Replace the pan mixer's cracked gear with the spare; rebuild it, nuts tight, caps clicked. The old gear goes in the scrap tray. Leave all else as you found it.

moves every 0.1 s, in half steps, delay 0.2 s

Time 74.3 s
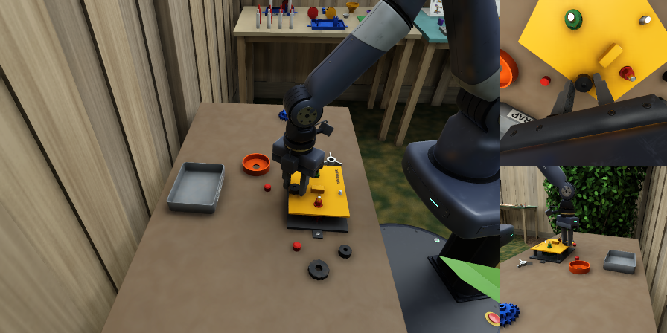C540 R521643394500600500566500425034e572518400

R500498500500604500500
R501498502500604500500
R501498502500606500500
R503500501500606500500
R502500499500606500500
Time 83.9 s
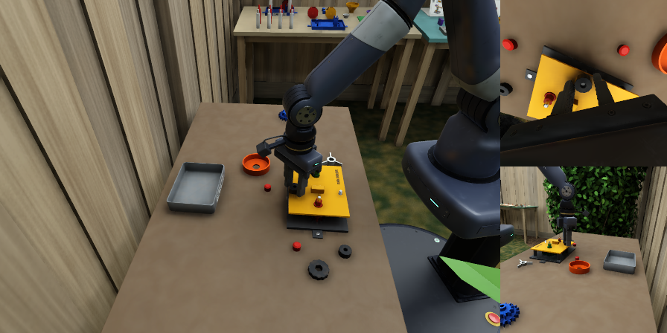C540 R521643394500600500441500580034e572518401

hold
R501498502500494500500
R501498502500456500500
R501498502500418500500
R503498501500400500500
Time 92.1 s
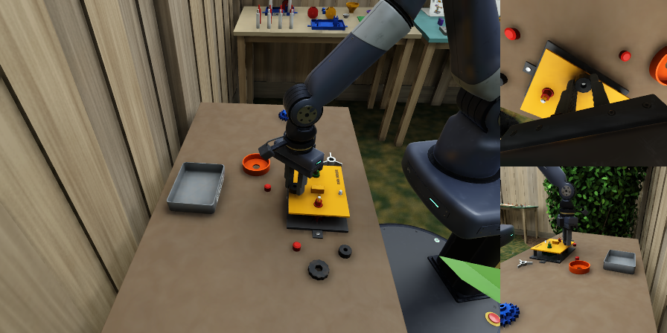C540 R521643394500600500424500565025e572517401

R503498501500396500500
R503498501500396500500
R503498501500394500500
R503498501500394500500
R503498501500394500500
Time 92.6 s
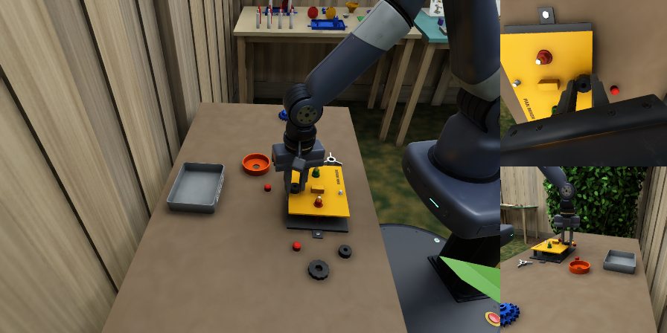C540 R521643394500600500404500474025e572517400

R503498501500394500500
R503498501500396500500
R503498501500394500500
R503498501499394498500
R503498501499396498500
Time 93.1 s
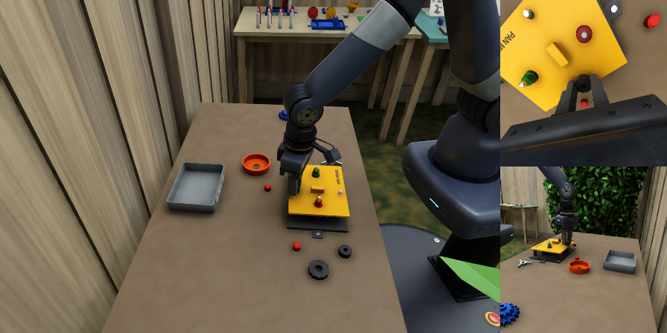C540 R521643394500600500468500405025e572517400

R503498501500396500500
R503498501500396500500
R503498501499394498500
R503498501499396498500
R503498501499394498500
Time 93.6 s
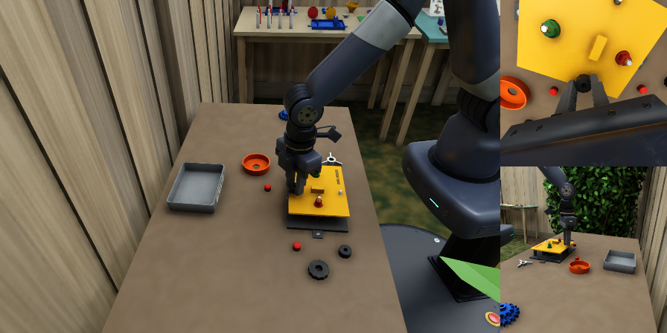C540 R521642394500600500569500427025e572517400

R503498501499394498500
R503498501499396498500
R503498501499394498500
R503498501499394498500
R503498501499394498500
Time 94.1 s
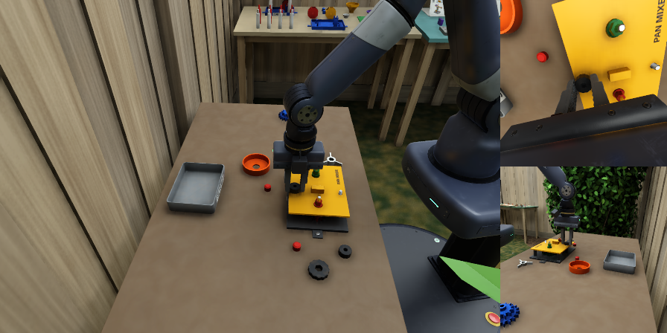C540 R521642394500600500600500507025e572517400

R503498501499396498500
R503498501499394498500
R503498501500394500500
R503498501500418500500
R503498501500460500500
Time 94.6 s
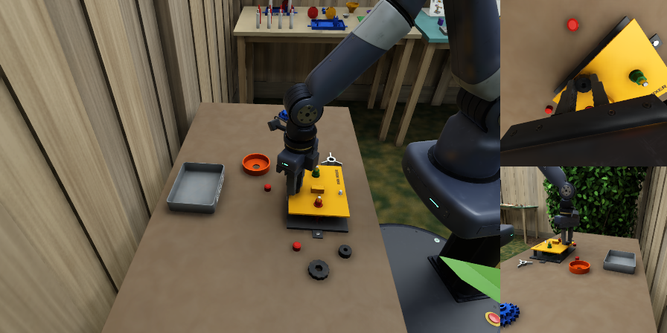C540 R521642394500600500549500587025e572517401

hold
hold
R503498501502500499510
R503498501502500499509
hold
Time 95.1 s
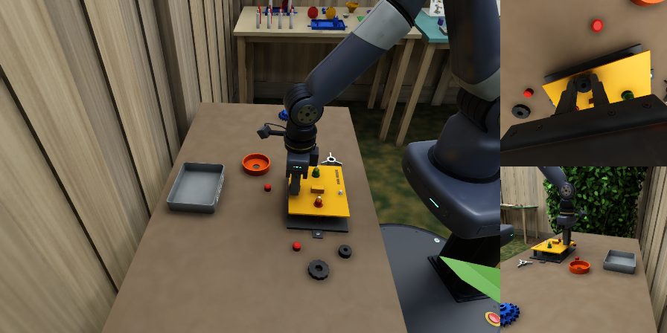C540 R521642394500600500514500599025e572517401

hold
R500498500500508500500
R500498500500544500500
R501500502500584500500
R501500502500602500500
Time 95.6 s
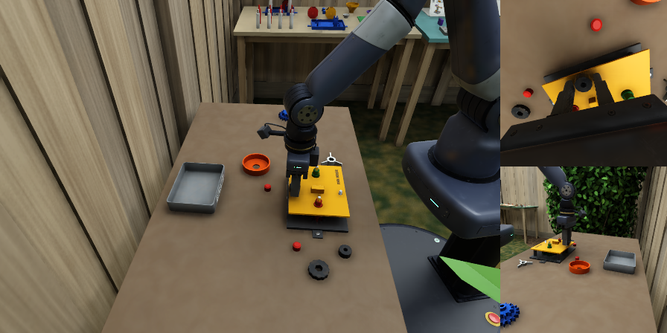C540 R521642394500600501516499599034e572517400

R501498502500604500500
R501498502500604500500
R500500500500606500500
R500500500500606500500
R502498499500606500500
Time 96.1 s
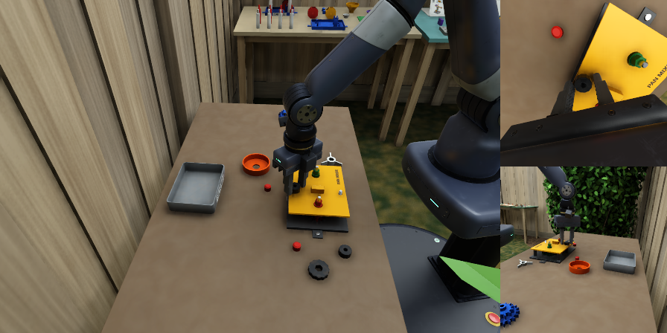C540 R521642394500600500586500550034e572517401

R503498501501604502500
R501500502500604500500
R501500502500606500500
R501498502500604500500
R502498499500606500500
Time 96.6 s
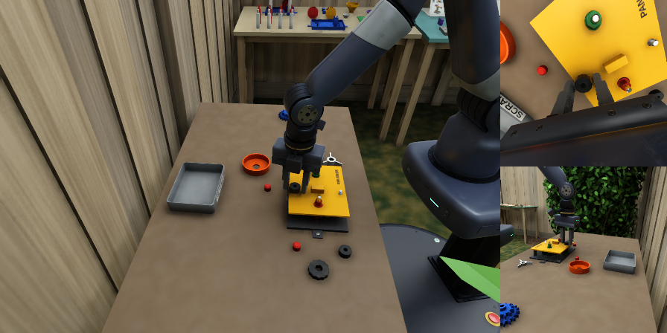C540 R521642394500600500585500447034e572517401

R502498499500606500500
R503500501500604500500
R501500502500606500500
R501500502500606500500
R501498502500604500500
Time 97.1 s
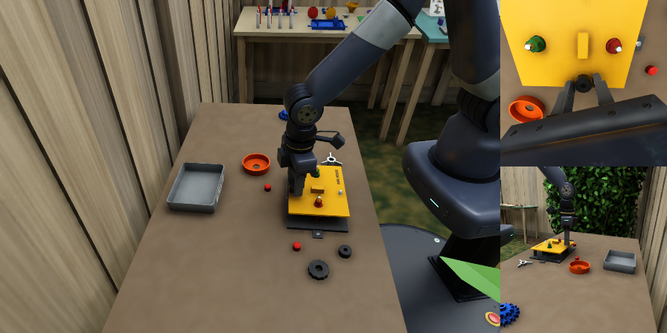C540 R521642394500600500513500401034e572517400

R503498501500604500500
R500498500500604500500
R500500500500606500500
R501500502500606500500
R503498501500606500500
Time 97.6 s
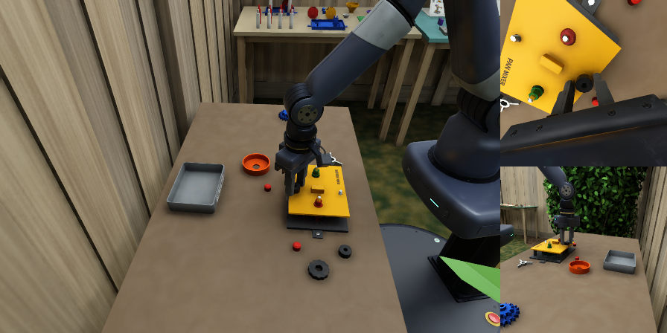C540 R521642394500600500419500441034e572517400

R503498501500606500500
R500500500500604500500
R500500500500604500500
R501498502500604500500
R503498501500598500500
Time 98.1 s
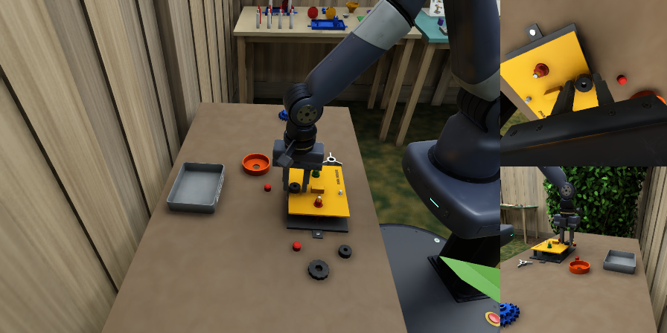C540 R521642394500600500403500526034e572517401

R503500501500562500500
R500500500500522500500
hold
hold
R503498501501500502466
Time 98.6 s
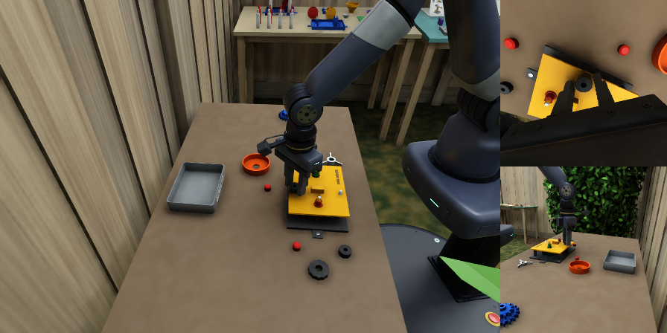C540 R521642394500600500441501580034e572517401

hold
hold
hold
R500498500500492500500
R500498500500454500500
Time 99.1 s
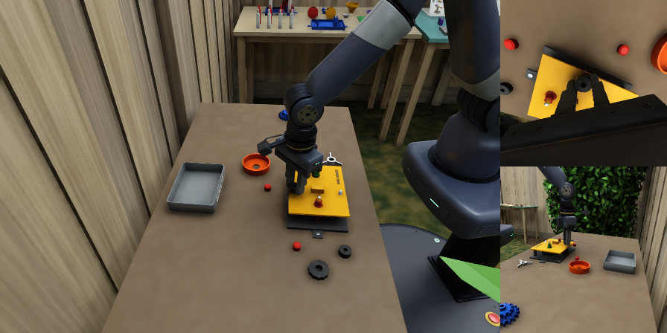C540 R521642394500600500441500580025e572517401

R500498500500414500500
R500498500500396500500
R502498499500392500500
R502498499500392500500
R502498499500392500500
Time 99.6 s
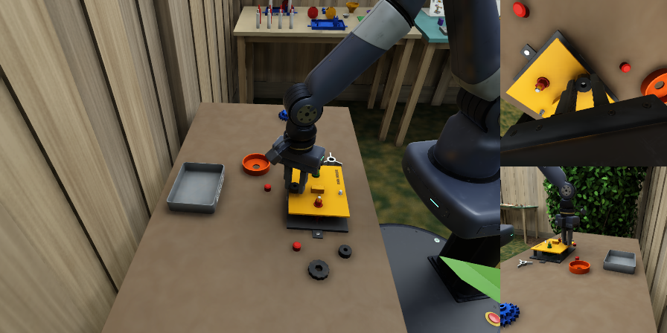C540 R521642394500600500408500540025e572517401

R502498499498392501500
R502498499498390501500
R502496499498390501500
R503496501498392501500
R503496501498394501500
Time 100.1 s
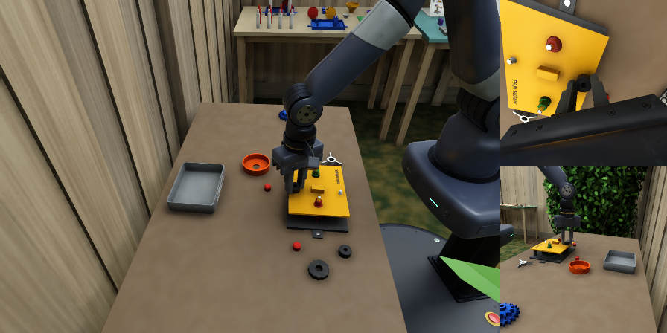C540 R521642394500600500418500443025e572517401

R503496501500390500500
R503496501500390500500
R503496501497392499500
R503496501499394498500
R503496501500390500500
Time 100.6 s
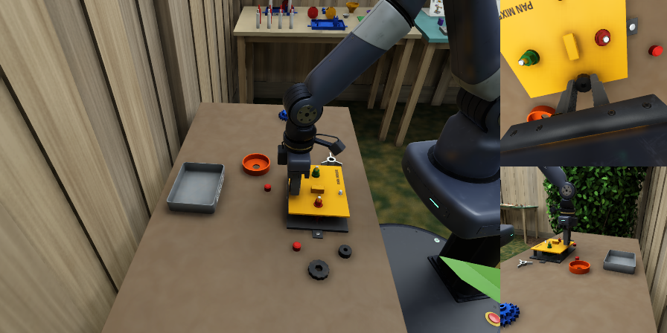C540 R521642394500600500515500401025e572517400

R503496501498390501500
R503496501500392500500
R503496501499392498500
R504494503499392498500
R504494503499392498500
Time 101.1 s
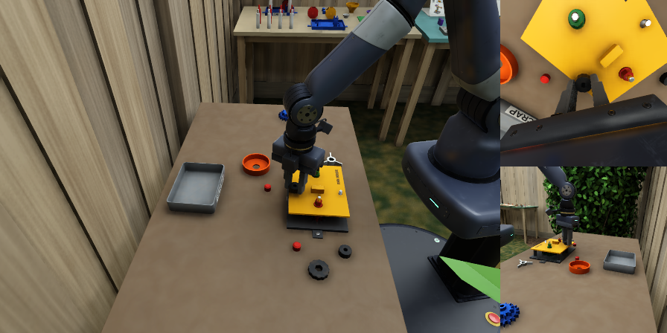C540 R521642394500600500587500452025e572517400

R504494503499390498500
R503494501499392498500
R501494502499400498500
R501498502500436500500
hold
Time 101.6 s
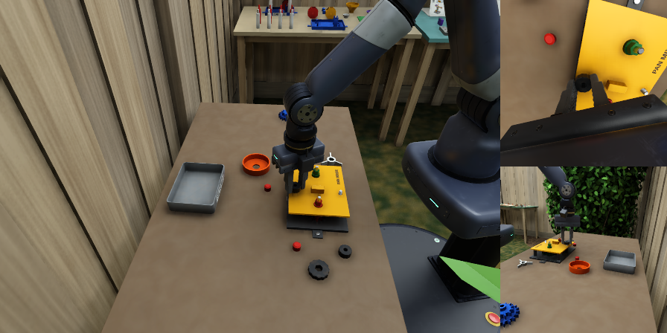C540 R521642394500600500588500548025e573517400

hold
hold
R501484502
R500468500500504500500
R493464499500522500500
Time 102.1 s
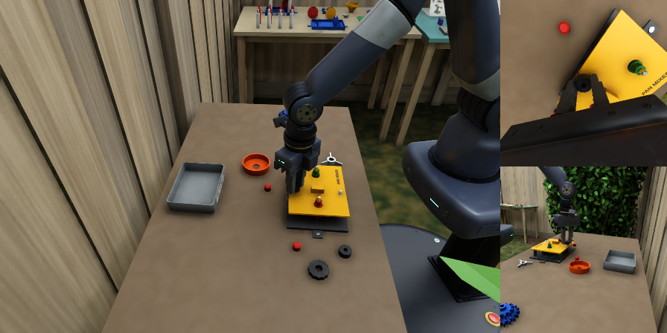C540 R521641394501600500571499571025e573516401

R486472498500544500500
R471488497500564500500
R457508495500576500500
R449524493500584500500
R449532493500588500500
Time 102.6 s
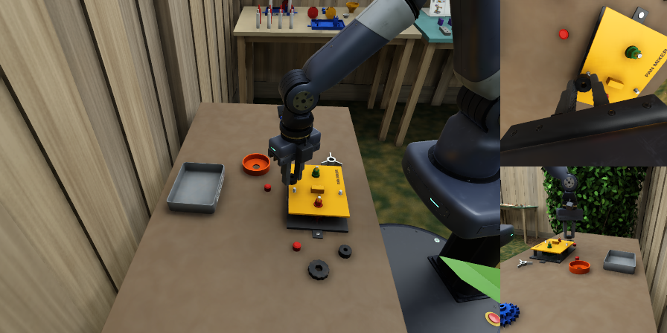C540 R518635394500600500588500547025e575515401

R456536493501588502500
R464538496501588502500
R474536498501580502500
R483536498500568500500
R493538499498548501500
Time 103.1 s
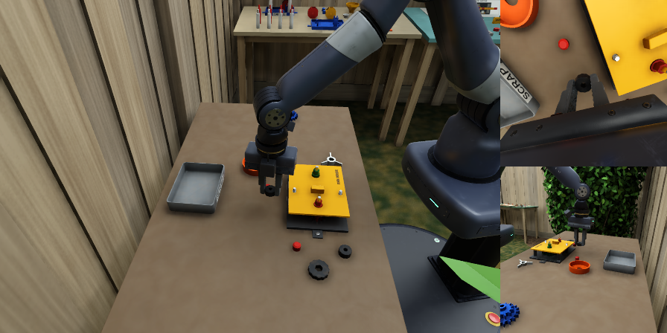C540 R505643392501600500595500469025e563525399

R498538501498526501500
R501532502500512500500
R500522500
R503512501
hold
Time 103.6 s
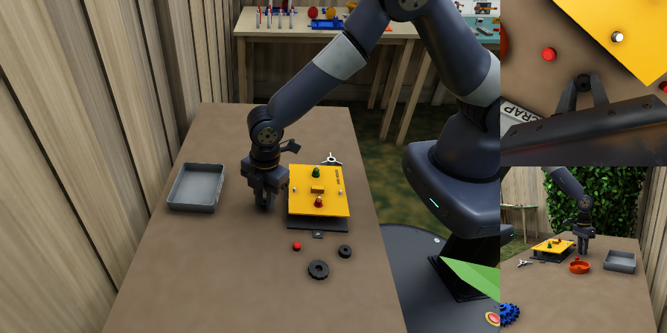C540 R502654391501600500576499435025e557532398

R503504501
hold
R503504501500500500513
hold
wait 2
R501496502
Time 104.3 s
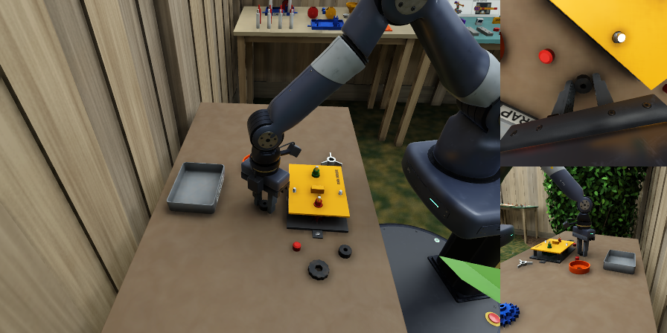C540 R503655391501600500576500435037e556533398

R501482502
R503462501500502500489
R512440501500516500500
R529428503500532500500
R561432505500552500500
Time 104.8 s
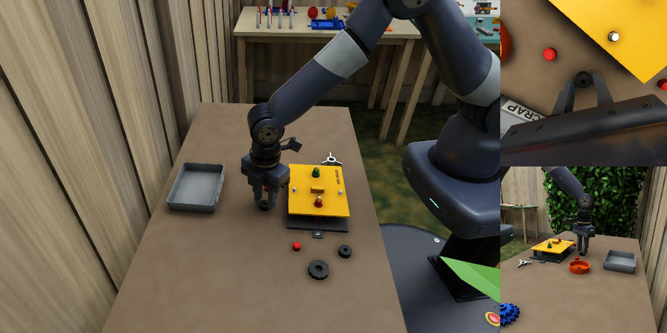C540 R503650391501600500574500433028e558530399

R586442505500568500500
R599450505500576500500
R602458506500578500500
R590484505500570500500
R574510504499558498500
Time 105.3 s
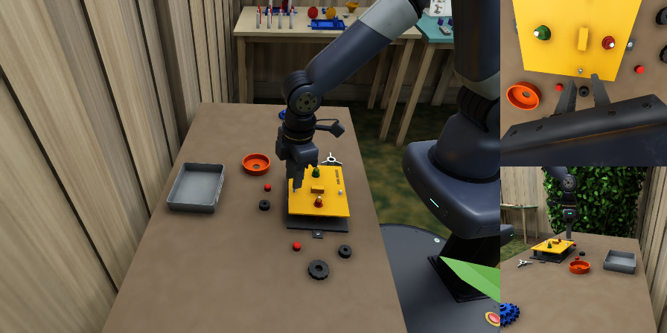C540 R522634392500600500527500404027e576514400

R542536503499536498500
R514548502500514500500
R503544501
R501530502
R501516502
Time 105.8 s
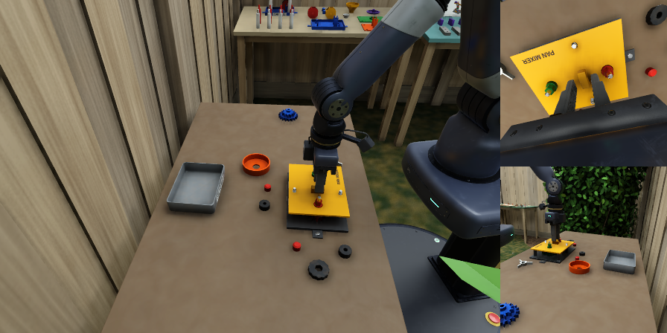C540 R535641393500600500491500400027e580512400

hold
hold
hold
R500498500500500500473
hold
hold
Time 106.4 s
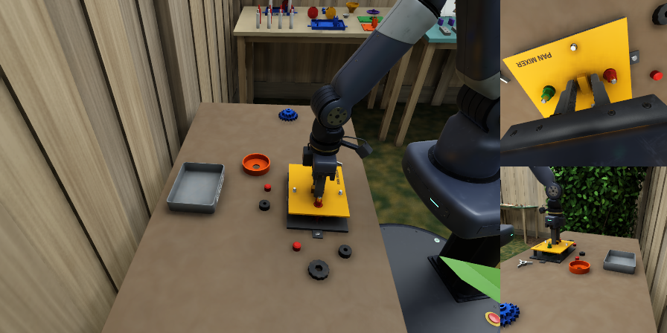C540 R535643393500600500491500400027e578513400

hold
hold
hold
R503490501
R501476502
R501462502
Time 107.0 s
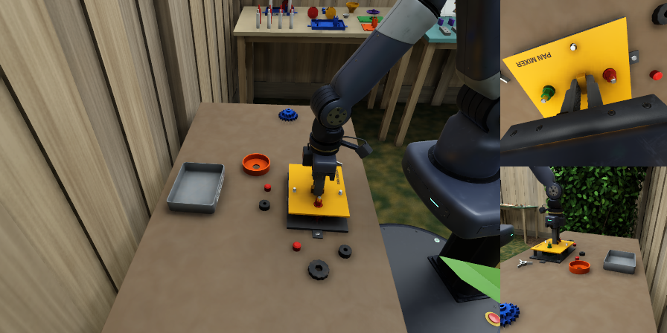C540 R535643393500600500491500400013e579512400

R501454502
R500452500
R499452498
R484458486
R460472466
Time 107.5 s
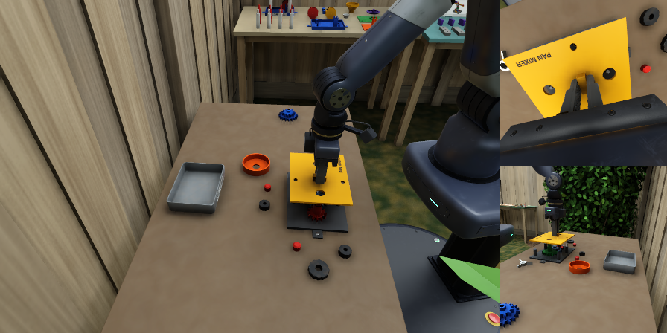C540 R535632393500600500491500400013e586508401

R441492447
R429510436
R421522430
R421526430
R420526429
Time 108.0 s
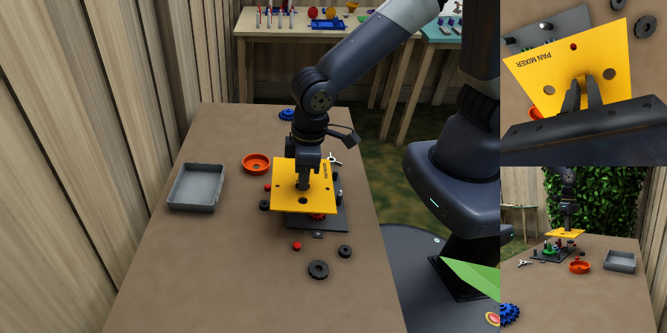C540 R519630379500600500491500400013e578514394

R420524429
R421524430
R420524429
R429532437
R443544451
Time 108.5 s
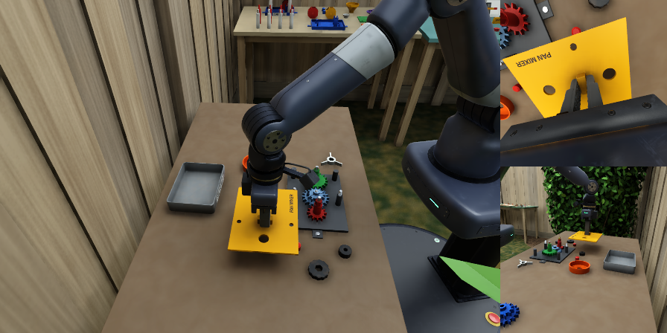C540 R500637361500600500491500400013e565527385

R463554467
R484556486
R497548499
R502534504
R502520504
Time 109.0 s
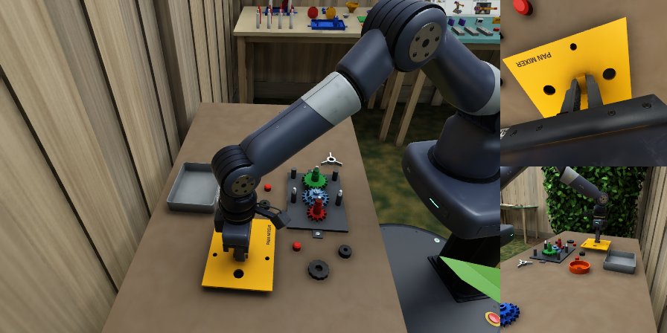C540 R488650351500600500491500400013e554544378

hold
hold
R503506501500500500514
hold
hold
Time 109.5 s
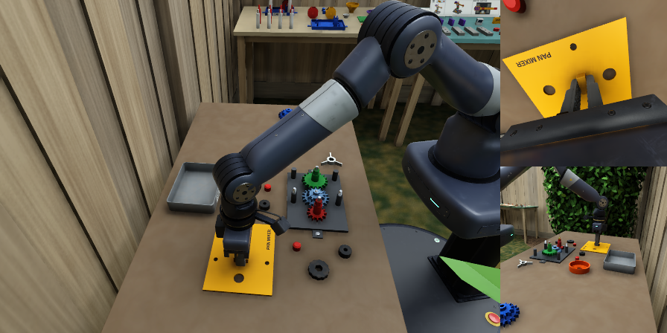C540 R489653351500600500491500400016e552546377

hold
R502490504
R502472504
R505450506500500500505
R512434514
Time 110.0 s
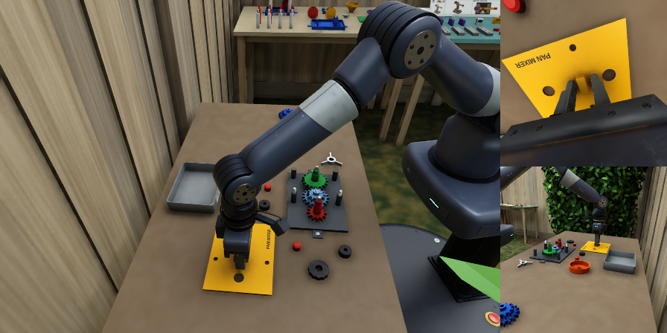C540 R489653351500600500491500400027e552546377

R528436533
R549450560
R565466579
R570474583
R573478584
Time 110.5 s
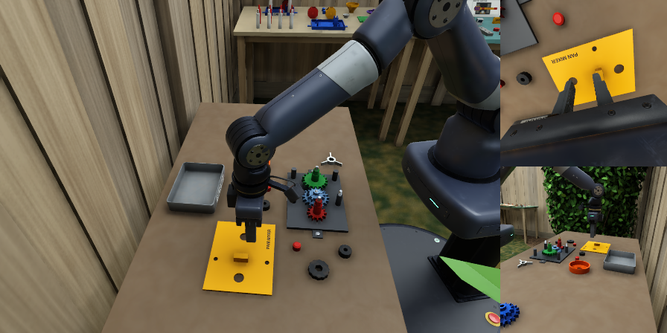C540 R498638363500600500491500400032e562529385

R574480586
R571478585
R572478587
R574478586
R573480584
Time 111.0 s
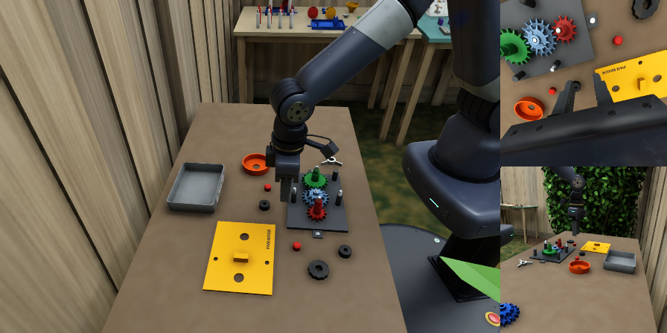C540 R515633384500600500491500400032e573517395

R570484583
R570494583
R554516565
R530544536
R512562514
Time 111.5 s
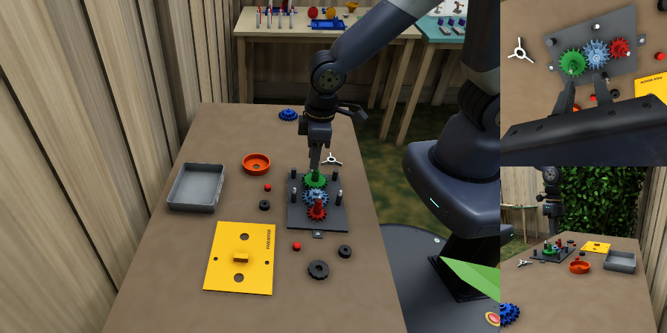C540 R535631407500600500491500400032e588507407

R504562503
R500550500
R500536500
R501522502
hold
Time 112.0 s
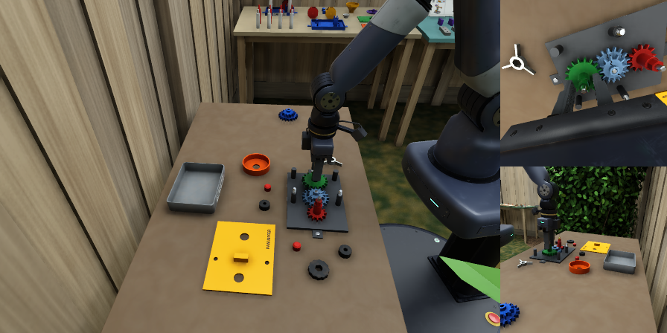C540 R536644409500600500491500400032e579512408

hold
R502498499
hold
hold
R500500500500500500468
hold
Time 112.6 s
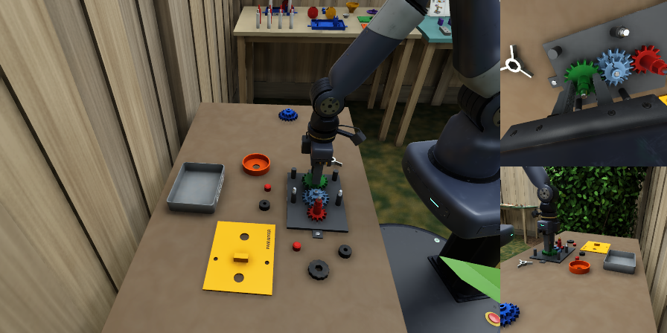C540 R537646409500600500491500400032e577514408

hold
hold
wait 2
R501496502
R501484502
R500468500
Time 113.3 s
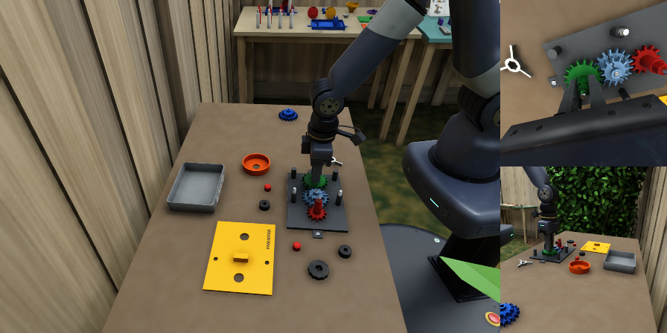C540 R536646409500600500491500400019e576514408

R500454500
R500448500
R501444502
R501444502
R500444500
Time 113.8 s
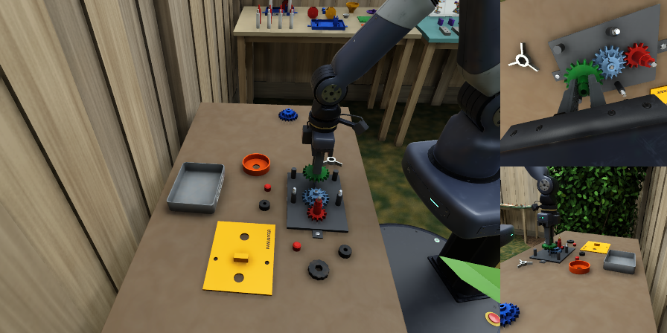C540 R537636409500600500491500400019e586508408

R498448505
R493464526
R485486550
R477516568
R473540579
